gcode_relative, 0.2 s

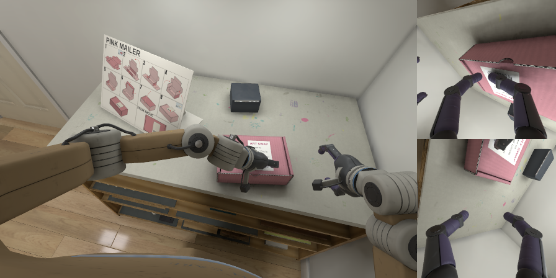R 442 -213 156, 64 8 -77, 67 43 61, 66, tips 0 -42 146, 0 41 147. L 446 -67 86, 44 -52 -73, 13 85 -52, 10, tips 0 11 144, 0 -16 147. Base. Head 16 53. Camera 85 21 653, 58 16 -80, 27 -96 0

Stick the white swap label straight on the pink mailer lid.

T1 G91 G1 X-0.2 Y-0.1 Z0.5 A0.0 B0.0 C0.0 S66.2
T2 G91 G1 X0.0 Y0.0 Z0.0 A0.0 B0.0 C0.0 S32.2
T2 M100 (thumb) 0.0 4.0 0.0
